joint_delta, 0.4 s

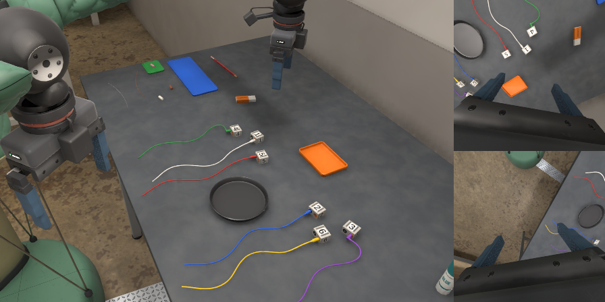R joints 109 40 -88 115 -71 96 -103, 635 -91 285, 0 0 -100, 0 100 0, 110. L joints 105 66 -95 100 97 -98 39, 746 477 206, 0 0 -100, -10 99 0, 96. Torso joints 582. Camera 988 -338 682, -33 68 -65, 90 44 1

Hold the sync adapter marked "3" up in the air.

R501498501501501500503500 L490402488419505528688487
